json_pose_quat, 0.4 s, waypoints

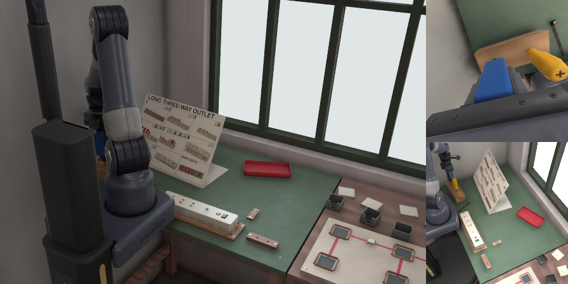R 237 272 162, 1 0 -100, 7 -100 0, 42. Base. Camera -794 -747 882, 78 43 -45, 49 -87 3
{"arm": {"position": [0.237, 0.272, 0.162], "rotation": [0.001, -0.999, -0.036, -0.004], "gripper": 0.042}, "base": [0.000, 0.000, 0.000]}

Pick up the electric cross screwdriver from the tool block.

{"arm": {"position": [0.237, 0.272, 0.202], "rotation": [0.000, -0.999, -0.035, -0.002], "gripper": 0.033}}
